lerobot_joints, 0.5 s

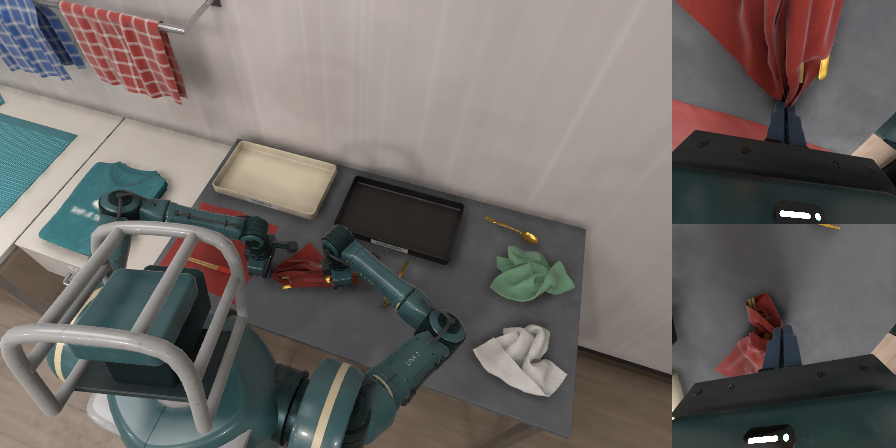R joints 60 28 -74 99 -116 95 128, 435 -92 42, 0 -1 -100, -88 -47 0, 2. L joints 79 34 -105 104 75 -72 -9, 412 116 13, 1 -1 -100, -99 -13 0, 3. Torso joints 447. Base. Camera -62 -287 1122, 52 21 -83, 34 -94 -3
{"right_j1.pos": 60.0, "right_j2.pos": 27.9, "right_j3.pos": -74.2, "right_j4.pos": 99.1, "right_j5.pos": -116.2, "right_j6.pos": 95.0, "right_j7.pos": 128.4, "right_grip.pos": 2, "left_j1.pos": 79.2, "left_j2.pos": 33.8, "left_j3.pos": -104.6, "left_j4.pos": 104.1, "left_j5.pos": 75.4, "left_j6.pos": -72.2, "left_j7.pos": -8.7, "left_grip.pos": 2, "t1.pos": 446.6, "forward.pos": 0.0, "left.pos": 0.0, "turn_left.pos": 0.0}

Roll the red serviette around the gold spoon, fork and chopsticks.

{"right_j1.pos": 60.9, "right_j2.pos": 28.4, "right_j3.pos": -73.6, "right_j4.pos": 95.7, "right_j5.pos": -115.5, "right_j6.pos": 94.2, "right_j7.pos": 124.8, "right_grip.pos": 0, "left_j1.pos": 82.2, "left_j2.pos": 34.6, "left_j3.pos": -104.5, "left_j4.pos": 106.1, "left_j5.pos": 78.0, "left_j6.pos": -73.5, "left_j7.pos": -8.5, "left_grip.pos": 0, "t1.pos": 445.9, "forward.pos": 0.1, "left.pos": -0.1, "turn_left.pos": 0.0}
